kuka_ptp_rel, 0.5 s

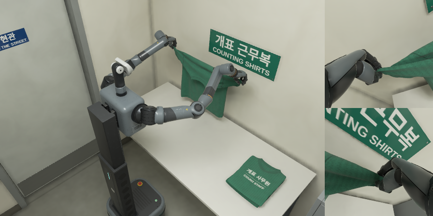R joints 70 45 -36 60 38 -70 36, 811 -339 538, 21 -5 -98, 94 -26 22, 2, tips 16 41 122, 25 59 125, 6 60 125, -13 52 121. L joints 69 45 -30 60 39 -68 28, 811 350 550, 24 5 -97, -96 -17 -24, 0, tips 16 -45 121, 25 -59 124, 6 -57 122, -13 -56 121. Torso joints 841. Base. Camera -599 -1172 1668, 48 58 -65, 75 -66 -4

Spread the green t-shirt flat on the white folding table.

R: PTP_REL {A1 0.00, A2 0.00, A3 0.01, A4 0.08, A5 -0.02, A6 -0.07, A7 0.04}
R: GRIP(0.0)
